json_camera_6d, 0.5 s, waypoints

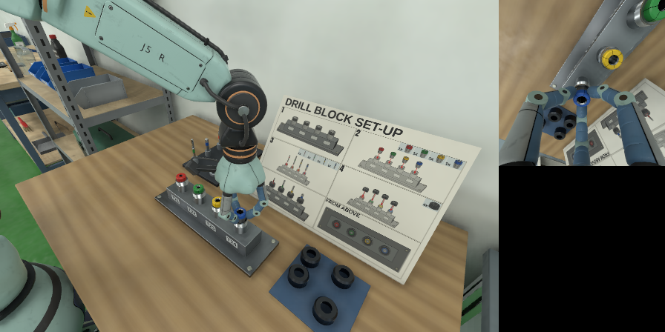R -20 101 499, -2 81 59, 55 -48 68, 20, tips 0 -18 146, 16 9 146, -16 9 146. Base. Camera 481, 1 -80 -59
{"arm": {"position": [-0.020, 0.101, 0.499], "rotation": [-0.833, -0.342, 0.435, 0.553, -0.483, 0.679], "gripper": 0.020, "thumb": [0.000, -0.018, 0.146], "index": [0.016, 0.009, 0.146], "middle": [-0.016, 0.009, 0.146]}, "base": [0.000, 0.000, 0.000]}

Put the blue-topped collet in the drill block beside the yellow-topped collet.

{"arm": {"position": [-0.020, 0.107, 0.503], "rotation": [-0.833, -0.341, 0.436, 0.553, -0.484, 0.678], "gripper": 0.005, "thumb": [0.000, -0.015, 0.145], "index": [0.012, 0.007, 0.145], "middle": [-0.013, 0.007, 0.145]}, "base": [0.000, 0.000, 0.000]}
